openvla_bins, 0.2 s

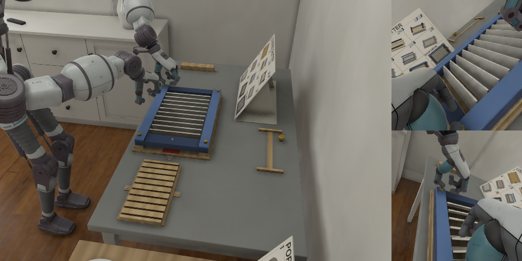R -203 -133 1553, -1 81 59, 61 -46 64, 29, tips 24 24 134, 24 93 136, 9 55 93. L -138 -230 1777, 1 81 59, -92 -23 32, 10, tips 24 -36 133, 26 -81 135, 9 -54 92. Base. Camera 1736, 0 -81 -59

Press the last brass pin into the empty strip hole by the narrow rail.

128 128 128 128 128 128 63 128 128 128 128 128 128 128 128 128 128 134 131 128 128 128 24 128 128 128 128 128 128 128 128 128 128 128 128
